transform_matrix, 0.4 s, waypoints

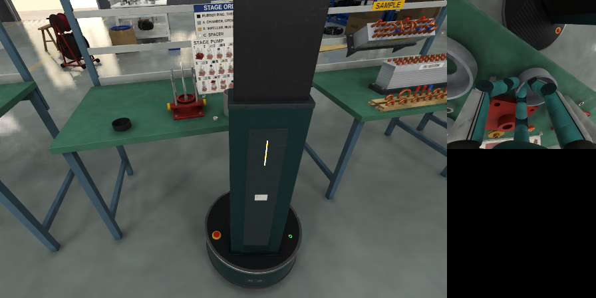R 281 -98 807, -8 27 -96, -27 92 28, 0, tips 0 -13 150, 5 3 153, -5 3 152. Base. Camera -720 102 1328, 79 5 -62, 3 -100 -3
matrix: -0.960 -0.271 -0.076 0.281 -0.281 0.922 0.265 -0.098 -0.001 0.276 -0.961 0.807; gripper: 0.000; thumb: 0.000 -0.013 0.150; index: 0.005 0.003 0.153; middle: -0.005 0.003 0.152
base: 0.000 0.000 0.000

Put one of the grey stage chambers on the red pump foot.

matrix: -0.960 -0.271 -0.076 0.281 -0.281 0.922 0.266 -0.098 -0.002 0.276 -0.961 0.823; gripper: 0.013; thumb: 0.000 0.000 0.142; index: -0.019 -0.011 0.133; middle: 0.020 -0.011 0.133
